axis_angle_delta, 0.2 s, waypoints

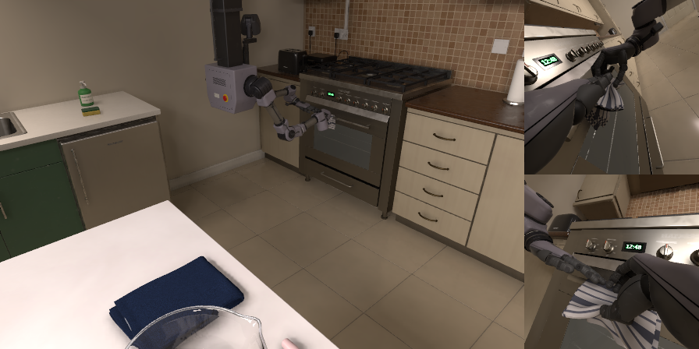R 686 -142 693, 56 63 -53, 61 11 78, 31, tips 15 23 124, 23 70 125, 5 70 125, -11 40 66, -27 37 59. L 679 -22 658, 10 -34 -93, -23 91 -35, 29, tips 56 -104 74, 30 -143 97, 5 -153 102, -20 -145 97, -44 -120 89. Base. Camera -1354 -1771 1551, 59 67 -45, 74 -68 -3

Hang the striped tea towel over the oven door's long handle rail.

right position: -0.2 0.0 -0.1; gripper: 2.5; thumb: 0.0 0.4 -0.1; index: 0.0 -0.1 0.0; middle: 0.0 0.0 0.0; ring: 0.0 0.0 0.0; little: 0.0 0.1 -0.1
left position: -0.2 0.1 -0.3; rotation: 0.76 0.66 0.01 1.1; gripper: 2.9; thumb: 0.0 0.0 0.0; index: 0.0 0.0 0.0; middle: 0.0 0.0 0.0; ring: 0.1 0.8 0.9; little: 0.0 -0.2 -0.3
base: 0.0 0.0 0.0
